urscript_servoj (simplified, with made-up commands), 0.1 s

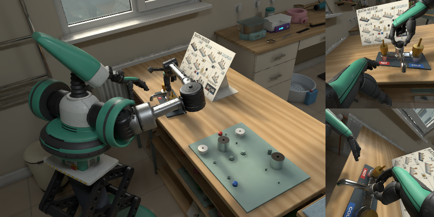R joints 114 46 -99 98 87 -52 20, 600 -101 110, -1 1 -100, 82 58 0, 23, tips 13 28 124, 24 64 125, 6 67 125, -10 43 56, -22 42 51. L joints 46 36 -31 118 51 -73 43, 529 54 73, -6 -46 -89, -97 23 -5, 96, tips 15 12 123, 21 -106 124, 4 -106 125, -13 -107 122, -28 -104 102. Torso joints 166. Base. Camera -527 -834 927, 67 47 -58, 51 -85 -10
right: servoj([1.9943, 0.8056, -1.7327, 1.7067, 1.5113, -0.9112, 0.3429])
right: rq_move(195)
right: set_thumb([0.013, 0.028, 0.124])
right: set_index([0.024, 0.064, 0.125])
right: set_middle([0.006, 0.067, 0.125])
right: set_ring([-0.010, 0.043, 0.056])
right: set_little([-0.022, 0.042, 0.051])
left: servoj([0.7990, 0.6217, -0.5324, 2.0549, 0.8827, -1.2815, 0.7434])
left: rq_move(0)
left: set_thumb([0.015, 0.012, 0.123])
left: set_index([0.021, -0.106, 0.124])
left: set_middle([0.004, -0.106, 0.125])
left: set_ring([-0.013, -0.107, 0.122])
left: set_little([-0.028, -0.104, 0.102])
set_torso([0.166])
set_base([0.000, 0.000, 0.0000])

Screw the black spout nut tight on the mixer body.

right: servoj([2.0589, 0.7409, -1.8012, 1.7847, 1.2288, -1.0764, 1.0006])
right: rq_move(234)
right: set_thumb([0.018, 0.047, 0.118])
right: set_index([0.023, 0.056, 0.123])
right: set_middle([0.005, 0.059, 0.122])
right: set_ring([-0.010, 0.044, 0.055])
left: servoj([0.7942, 0.6228, -0.5331, 2.0543, 0.8811, -1.2772, 0.7421])
set_torso([0.167])
set_base([0.000, 0.000, -0.0002])
